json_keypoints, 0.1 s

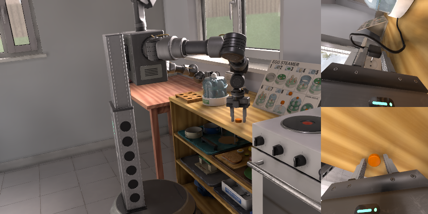R 444 -356 13, 0 0 -100, 72 -69 0, 50. L 619 254 96, 31 -95 0, 0 0 -100, 39. Base. Camera -300 -1758 557, 22 94 -27, 96 -26 -9
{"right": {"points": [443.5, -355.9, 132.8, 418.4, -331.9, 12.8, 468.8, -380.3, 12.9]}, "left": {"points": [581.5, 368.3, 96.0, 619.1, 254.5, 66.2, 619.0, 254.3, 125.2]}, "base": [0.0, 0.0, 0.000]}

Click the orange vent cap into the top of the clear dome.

{"right": {"points": [443.7, -356.0, 133.1, 427.2, -340.3, 13.1, 460.4, -372.1, 13.2]}, "left": {"points": [581.5, 368.1, 96.0, 619.2, 254.2, 70.5, 619.1, 254.1, 121.2]}}
